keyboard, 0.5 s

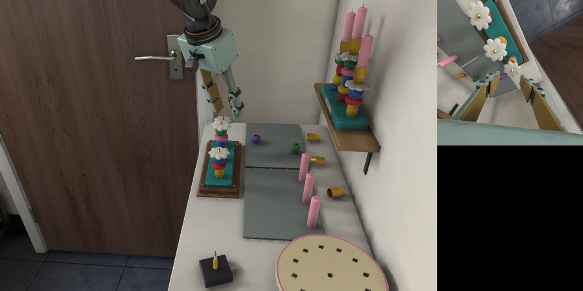R 20 446 889, 23 94 26, -74 0 67, 61. Base. Camera 599, 0 54 84, 100 1 0

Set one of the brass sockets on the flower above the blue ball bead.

> d54 f2 w16 i2 e11 l4 x16
